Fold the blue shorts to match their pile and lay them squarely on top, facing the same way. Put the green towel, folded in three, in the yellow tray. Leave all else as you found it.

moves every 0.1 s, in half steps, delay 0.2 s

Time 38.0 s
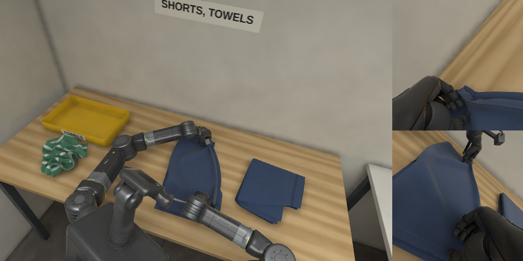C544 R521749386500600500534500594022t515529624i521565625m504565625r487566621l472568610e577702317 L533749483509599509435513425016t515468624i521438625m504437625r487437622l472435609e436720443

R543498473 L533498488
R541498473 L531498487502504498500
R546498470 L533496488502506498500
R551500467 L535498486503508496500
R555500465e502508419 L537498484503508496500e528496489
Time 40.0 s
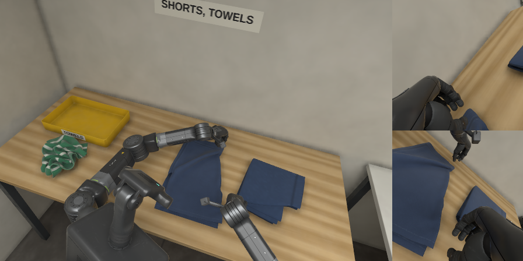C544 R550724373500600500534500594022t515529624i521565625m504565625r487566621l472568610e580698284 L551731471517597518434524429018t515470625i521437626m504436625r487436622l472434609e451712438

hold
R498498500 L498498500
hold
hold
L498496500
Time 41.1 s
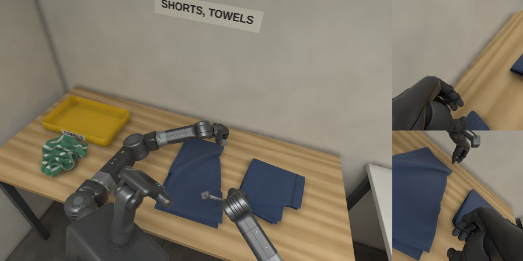C544 R548722374500600500534500594023t515528624i521566625m504566625r487566621l472568610e579696286 L550729471516597517435524428018t515470625i521437626m504436625r487436622l472434609e450711438

R407518544r500502500 L446506531493486507500
R402526545t500495500i500504500m500504500r500504500l500504500e482476600 L445510533491484506500
R404532546t500498500i500502500m500502500r500502500l500502500e473478603 L450514530491484506500
R411538541t500494500i500506500m500506500r500506500l500506500e472488597 L457518527491486506500
R422546537t500498500i500502500m500502500r500502500l500502500e471502590 L463528524491488506500
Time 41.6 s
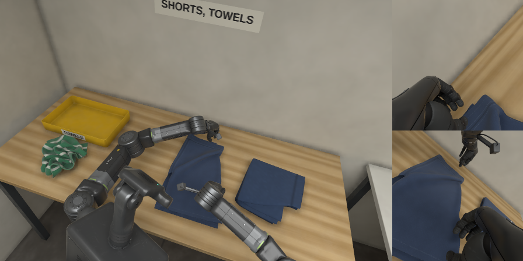C544 R527727385500600500534500594033t515523624i521571625m504571625r487571621l472573610e577691305 L539731479510599513443516419018t515470625i521437626m504436625r487436622l472434609e445710440

R442548530t500494500i500505500m500505500r500505500l500505499 L474532522493490507500
R455548522t500498500i500502500m500502500r500502500l500502499 L483532515493492505500
R465552514t500496500i500504500m500504500r500504500l500504500 L488544508495492505500
R476554510t500498500i500502500m500502500r500502500 L493546507495494503500
R485548505t500497500i500502500m500503500r500503500l500502500 L495544503
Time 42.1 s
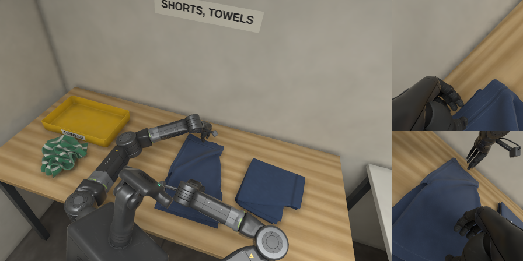C544 R510741394500600500534500594045t515517624i521577625m504577625r487577621l472579609e570692329 L531741485503600506451506413018t515470625i521437626m504436625r487436622l472434609e442714441

R491540504 L498536502498498502500
R496522501 L498518500
L500504498
hold
hold
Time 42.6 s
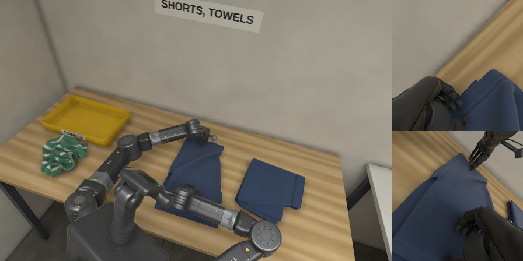C544 R508750395500600500534500594050t515514624i521579625m504580625r487580621l472581609e569697333 L530749485502600504453504412018t515470625i521437626m504436625r487436622l472434609e442717441

hold
hold
R500498498
R502498498 L503498496
hold
L500498498i500499499
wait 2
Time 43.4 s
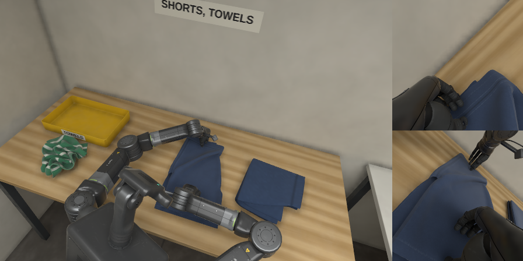C544 R508750395500600500534500594050t515514624i521579625m504580625r487580621l472581609e569697333 L531749485502600504453504412018t515470625i521437626m504436625r487436622l472434609e443717441

hold
R498500498
R496500497 L496498499
R492500497 L492500501i500500501
R490498498 L487500502
R488498498m501499500 L485498503
R486498498e495494507 L483498505
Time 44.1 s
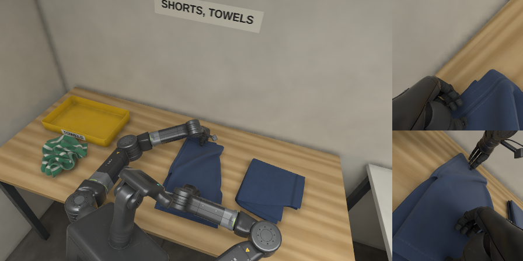C544 R508750395500600500534500594050t515514624i521579625m504580625r487580621l472581609e568697334 L530749486502600504453504412018t515469625i521436625m504436625r487436622l472434609e442718442

R484500497t501500500i500501500e490492510 L479498506
R482500497 L476498508t500501500
R480500496 L476500508t500501499
R480498496t501499500 L478498508i500500499
R482498497 L479498506
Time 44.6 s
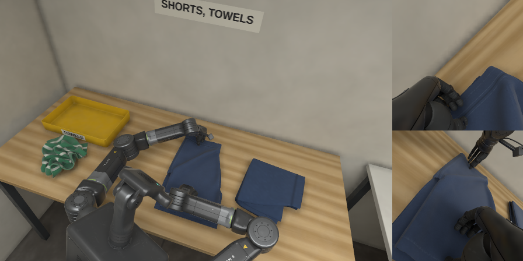C544 R504750395500600500534500594050t515515624i521579625m504579625r487580621l472581609e566695337 L525749488502600504453504412018t515470625i521436626m504436625r487436622l472434609e437718443

R486498498 L481498507t499501500
Ri500500501m499500500 Lr500501500l500501500
Lt500496499i500502500m500502499r500505500l500505500
Lt501491498i500504499m500503499
Lt501488497i500506499m500503499
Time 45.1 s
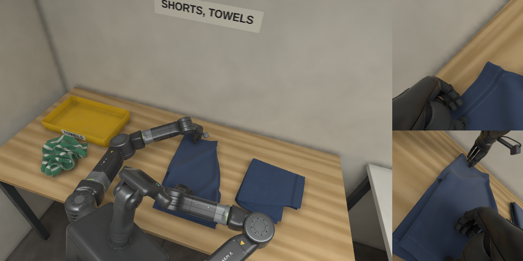C544 R501750395500600500534500594050t515514624i521580625m504579625r487580621l472581609e564695339 L521749490502600504453504412019t515470624i521436625m504436625r487436622l472434609e434719444

Li500504499
Lt500497500r500501500l501501500
Ri500500499 Lt500501501m500501500r500502500l501502500
Lt500504502i500499501
Rm501500500 Lt499504501r500502500l500502500
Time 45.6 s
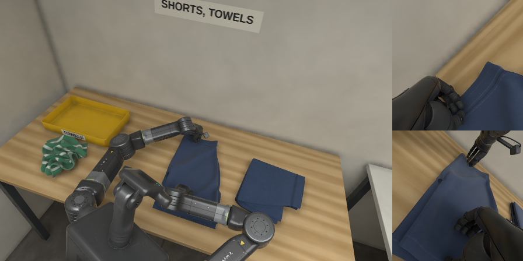C544 R501750395500600500534500594050t515514624i521579626m504579625r487580621l472581609e564695339 L521750490502600504453504412003t516459622i521442624m504440624r487441622l472440609e434719444

R500496498 Lt499504501i500499501m500500501r500501500l500501500
R500488498 Lt499506501i500496501m500497501r500496500l499496500
R500480498t500499500i500501500l501501500 Lt500509502i500492501m500494501r500491500l500492500
R502474498 Lt500510501i500491500m500492500r500491500l499489500
R504472499m500501500l500501500 Lt500509501i500493500m500493500r500492500l500492500
R508472499 Lt500507500i500495500m500495500
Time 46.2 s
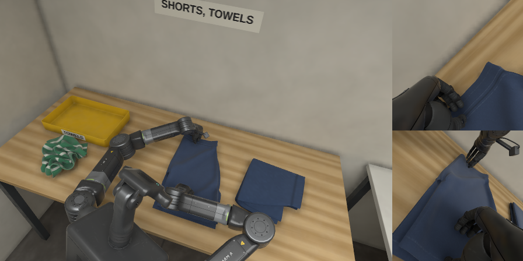C544 R501747395500600500534500594051t515514624i521580625m505579625r487580621l472582609e565694338 L521749489502600504453504412017t515469624i521436625m504436625r487437622l472436609e434719444

R512472500t500499500i500501500m499502500r500502500l500502500 L498494498t500505500i500498500m500499500
R516474501500498500500 L498482498
R524476502500496500500t500497500i500503500m500503500r500503500l500503500 L497470495i500501500l500499500e500482500
R537476507502494502500 L496462491t500497500i500500501r500503500l500503500
R552478514502490502500t500496500i500504500m500503500r500503500l500503500 L492460486t500496500i500500501r500504500
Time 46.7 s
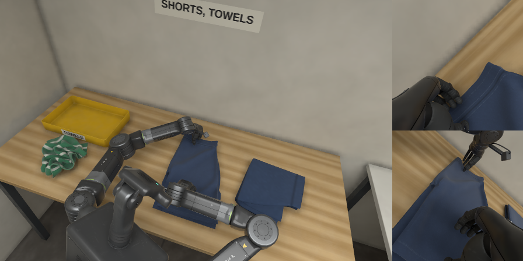C544 R503742395500600500533500594053t515513624i521581625m504581625r487581621l472584609e566692335 L521748490502600504453504412031t515477624i521431625m504431625r487431622l472430609e434718444

R564480518501486504500r500503500 L489462482t500498500i500499500m500499500r500501500l500501500
R571482523501484504500t500497500i500503500m500503500r500504500l500502500e530518446 L484468475t500504500i500497499m500496500r500494500l500494500
R574482528501484504500t500497500i500502500m500503500l500502500 L478472462498498500500t500507500i500494499m500494500r500490500l500490500
R570484531502484502500t500497500i500503500m500504500r500503500l501500500 L470472444496494499500t500504500i500497500m500497500r500494500l500494500
R559488531502486502500t500497500i500503500r500503500l500502499 L461474426496492499500t500507500i500494500m500494500r500493500l501493500e462492505
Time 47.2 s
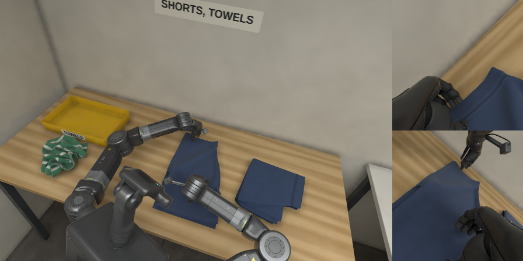C544 R517736399497600501524500597062t515509624i521585625m504585625r487586621l472588609e573695324 L519740486502600504453504412031t515475624i521430625m504430625r487432622l472430609e431714444

R549492531502486502500t500497500i500503500m500503500 L455478411496492499500t500504500i500497500m500496500r500496500l501497500
R537498531502490502500l500501500 L453482402494490501500t500507500i500493500m500493500r500493500l500494500
R527502531500492500500t500498500r500501500 L455486402494492501500t500503500i500497500m500498500r500498500l500497500
R521506530500492500500l500501500 L459490411496494499500t500507500i500493500m500494500r500494500l500493500
R519506530502492500500i500501500m500501500r500501500l500502499 L465498423496496499500t500503500i500497500m500497500r500497500l500497500e484498501
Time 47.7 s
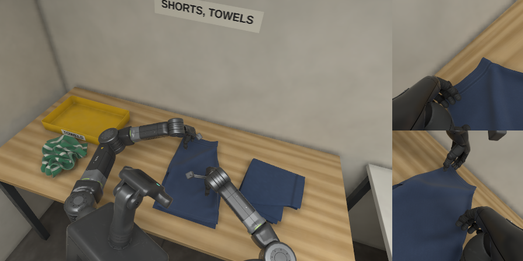C544 R533734409495600501511500599071t515504624i521590625m504590625r487590621l472591608e576700319 L507733464503600501460502408050t515486624i521420625m504420625r487420622l472418609e421713446

R519508528502494500500 L471504434t500506500i500494500m500494500r500494500l501498500
R518510526500494500500t500499500i500501500r500501500 L476510441t500503500i500498500m500497500r500497500l500498500
R514512525500494500500 L479516447t500505500i500495500m500495500r500495500l500495499e488494500
R512512523t500499500i500501500m500501500l499504499 L484520456i500497500m500497500l500499500e486488499
R511514520502498500500 L485520461t500504500i500496500m500496500r500496500l500496499e490496500
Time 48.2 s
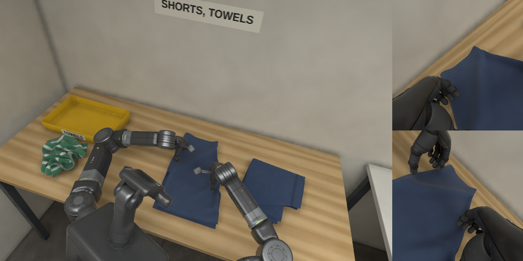C544 R538737417494600500504500600073t515503624i521591625m504591625r487591621l473590609e575703323 L499735446504600499462501408063t515492624i521414625m504414625r487413622l473412609e416713446

R507514516502498500500 L488520467t500503500i500497500m500497500e496508501
R508512514500498500500 L490520474498500500500t500503500m500497500r500497500l500497499e496512501
R504508511 L493514481
L496506489i500499500
Ll500499500
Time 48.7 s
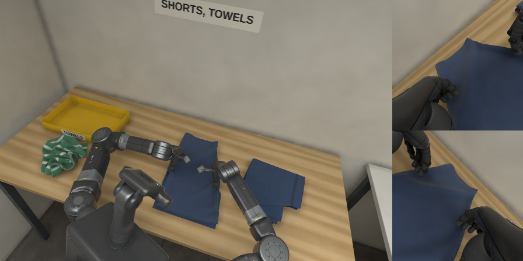C544 R541741422494600500502500600074t515502624i521591625m504592625r487591621l472594608e574705326 L496740438504600498462500408073t515497624i521409625m504409625r487408622l472407608e415713446

hold
hold
R500502498 L500504498
R500508498 L498510498
R500516498 L496516499
R498518498 L496518499
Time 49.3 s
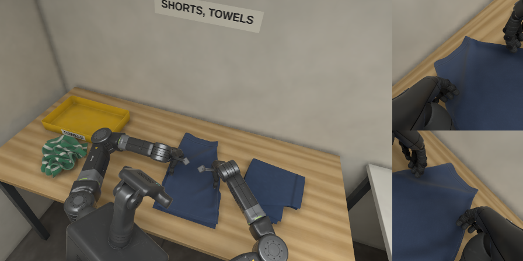C544 R541741422494600500502500600074t515502624i521591625m504592625r487591621l472594608e574705326 L496741437504600498462500408075t515498624i521408625m504408625r487407622l473408608e415713446

R498520498 L498520500
R498520498e500506500 L496520499
R500522498 L496520499
R500518498 L496518497
R500518498 L498518498
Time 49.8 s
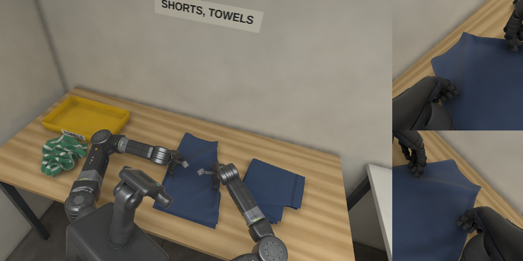C544 R541747422494600500502500600074t515502624i521591625m504592625r487591621l472594608e574708326 L495747437504600498462500408075t515498624i521408625m504408625r487407622l473408608e413717446

R500512498 L498512500
hold
Rr501501500
hold
Rt500503500i500497500m500499500r500496500l500496501 Lt500497500i500502500m500501500r500505500l500503501
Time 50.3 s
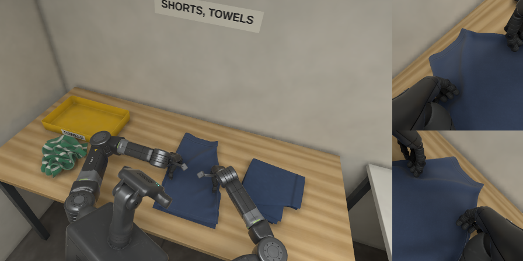C544 R541750422494600501502499600074t515502624i521591625m504592625r487591621l472594608e575709325 L495750437504600499462500408075t515498624i521408625m504408625r487407622l473408608e412718446

Rt500510500i500494500m500497500r500494500l501494502 Lt501489500i500507500m500503500r500507500l500505501
Rt501516500i500491500m500495500r500494500 Lt501481500i500511501m500506501
Ri500492500m500494500r500495500l500496500 Lt501481499i500510500m500507500r500505500l499502500
Rt500512499i500493500m500493500r500494500l500495500 L498504498t500485499i500509500m500508500r500506500l499502499
Rt500507499i500495500m500493500r500493500l500494500 Lt500492499i500507499m500508500r500508500l499504499
Rt500504499i500497500r500496500 Lt500497499r500505500
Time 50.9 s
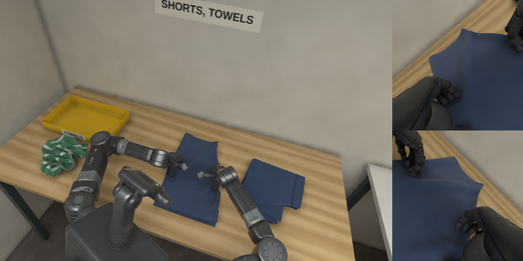C544 R541750422494600501502499600058t516513625i521583625m504588625r488585621l473587610e575709325 L495750438504600499462500408054t516484624i521417626m504412625r487415622l473416611e412718446

Rt500498500i500501500m500498500r500500501l500501500 Lt500504500i499500500m500502500r501500500l500498499
Rt499493501i500504501m500500501r500504500l500505500 Lt499510500i500495500m500499500r500495500l500494500
Rt499492501i500505500m500501501r500505500 Lt499511501i500494501m500498501r500494500l500495500
Rt500492501 Lt500511501i500494501l500497500
Rt500494500i500503500r500503500 Lt500508501i500496500m499498501
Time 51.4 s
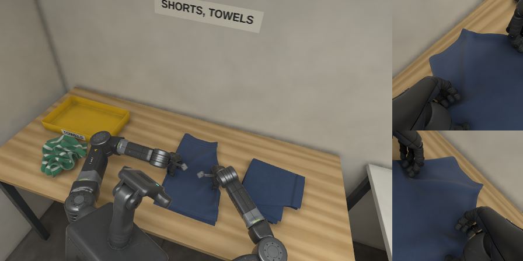C544 R541750422494600501502499600052t515516624i521581625m504584625r487581622l473584610e575710325 L495750438504600499462501408048t515482624i521421625m504417625r488419622l472416610e412718446

Lt500506500i500497499
Rt500497499
Rt500500499r500496500l500496500 Lt500501500i501500500m500500501r500504500l500504500
Rt501512500i500494500m500497500r500494500l500495500 Lt501488499i500507500m500503499r500506500l500506500
Rt501524498i500488499m500493499r500494500 Lt502475497i500513499m500506499
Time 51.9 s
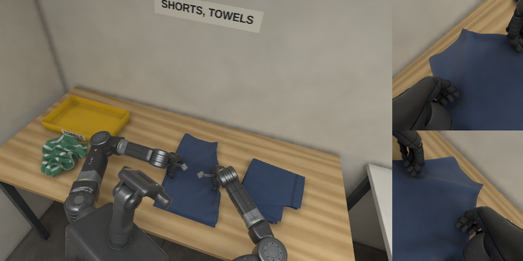C544 R541750422494600501502499600062t515508624i521585626m504584625r487586622l473586610e575710325 L495750437504600499462500408062t515493625i521415625m504416625r487415622l472413610e412718446

Rt502529495i500485498m500491499r500496500l500497500 Lt502467494i499518498m500510499r500504500l500503500
Rt502525494i499485498m500489499r500493500l500494500 Lt502473494i499516498m500512499r500506500l500506500
Rt500510498m500491500r500491500l500491500 Lt500489497m500511499r500509500l500509500
Rt499500501i500496500l500494500 Lt499500500i500503500m500507500r500506500l500506500
Rt499490503i500503501m500500501r500499500l500500499 Lt499510503i501496501m500500501r500500499l500500499
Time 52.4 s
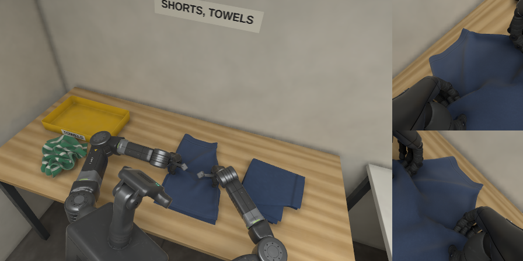C544 R541750422494600501502499600022t517536620i521570624m504576624r487577622l473579610e575710325 L495750438504600499462500408019t517463620i520433624m504424624r487424622l472422610e412718446

Rt499482504i501509502m500504501r500504500l500505500 Lt499518504i501490502m500496501r500495500l500494500
Rt499482503i500510501m500505501r500505500l500506500 Lt499519504i501489502m500495501r500494500l500494500
Rt499485502i500509501m499505501r501505500 Lt499516502i500490501m500495501l500496500
Rt499489501i500507500m499504501r501502500 Lt499512501i500492501m500496501
Rt499491500 Lt499510501m500496501
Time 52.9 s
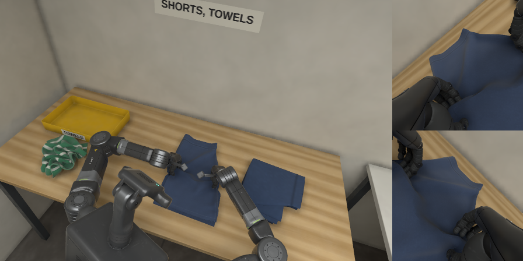C544 R541750422494600501502499600038t516522624i521574625m504575625r487576622l473579609e575709325 L495750437504600499462500408037t516478624i521427625m504425625r487424622l472422609e412718446

Ri501504500 Li500495500
Rt500504500i500499500m500501500r500495500l500495500 Lt500496500i500501500m500500501r500505500l500505500
Rt501515499i500494500m500498500r500494500 Lt501484498i500508499m500504500r500506500l500506500
Rt502526495i500488498m500495499l500496500 Lt502471494i500514498m500507499
Rt503531491i500484497m500492498 Lt503466490i500517496m500509498
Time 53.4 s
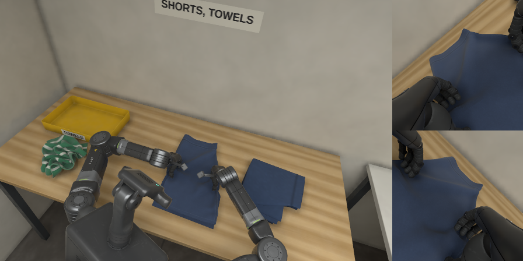C544 R541750422494600501502500600048t515515624i521578625m504576625r488576622l473578609e575709325 L495750437504600499462500408049t515487625i521422625m504423625r487424622l472422609e412718446

Rt502523492i499487497m500491498r500496500l500496500 Li500514497m500509498r500504500l500504500
R498502498t500507498i499494499m500494499r500495500l500495500 Lt500493498i500507499m500507499r500506500l500506500
Rt499498502i500497500m500495500r500495500l500494500 Lt499502502i500503500m500505500r500506500l500506500
Rt499494504i500499501m500497501r500496500l500495500 Lt499505503i500502500r500505500l500505500
Rt499498502i500498500m500497500r500496500l500496500 Lm500502501r500504500l501504500
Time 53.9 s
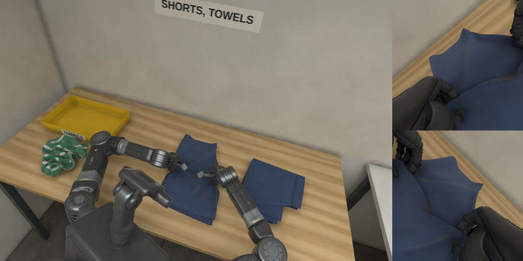C544 R541751422494600501502499600007t517544618i520564623m504568623r487568622l472570609e575710326 L495751438504600499462500408006t517456619i521437624m504434623r487433622l472431609e412718446

Rt499498501i500499500m500497500r500496500l500497500 Lt499506503i500501501m500501501r500503500l501503500
Rt500505499i500496500m500495500r500496500l500497500 Lt500499500i499504500m500502500l500502500
Rt500504499 Lt500495498i499505499m500503499r500502500l500502500
Rt501513495i500491498m500494499r500498500l500498500 Lt501486495i499510497m500506499r500503500l500502500
Rt501516493i500489496m500492498r500497500l500498500 Lt501485494i500510497m500506499
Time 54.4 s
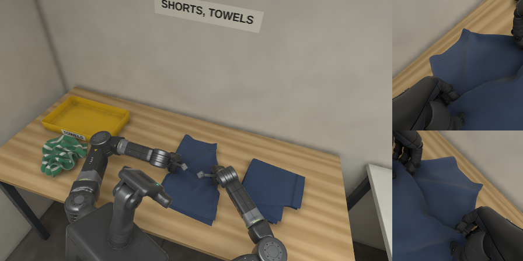C544 R541750422494600501502499600008t517541621i521562624m504565624r487563622l472564609e575710326 L495750438504600499462500408010t516462622i521438624m504435624r487438622l473436609e412718446

Rt502522489i499486495m500491497l500498500 Lt503476488i500516494m500508497l500501500
Rm500491497l500498500 Lt503475487i500517494m500508497r500502500l500502500
Rt503524487i499483494m501490497r500498500l500498500 Lt503474486i499518493m500508497r500502500
Rt503525486i500482493m501490496r500498500 Lt503473485i498519492m500509497r500503500l500502500
Ri500481492m501490496r500497500l500498500 Li498520492
Rt503526485i500480492m500489496 Lt503473485m501509497r500503499l500502500
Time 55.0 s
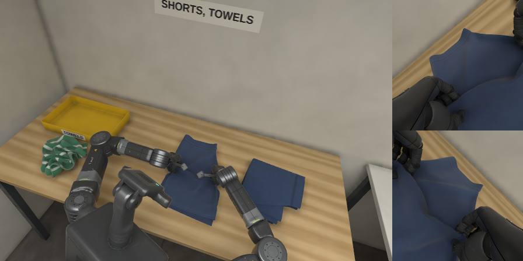C544 R541750422494600501502499600000t516545620i520561624m504561624r487559622l472560609e574710325 L495750438504600499462500408003t517457621i522439624m504439624r487440622l472440609e412718446

hold
Rl501499500 Lt504472485i500521492m501509496r500503499
Rt503526485i500479492r500498499 Lm500510496l500501500
Rl500499500 Li501522492
Rt503527484m501489495l500499500 Lt504472484
Ri497479491m501488495r501498500l500499500 Lt504471484m501510496r501503500l500501500
